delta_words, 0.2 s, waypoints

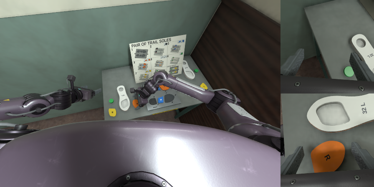R -34 631 249, -46 88 -9, -19 0 98, 90. L -302 518 295, 16 72 68, 98 -1 -22, 86. Base. Camera 1533, 0 89 45, 100 0 0

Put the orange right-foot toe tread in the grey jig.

R down 15 tipaway 0 L right 0 B500500500
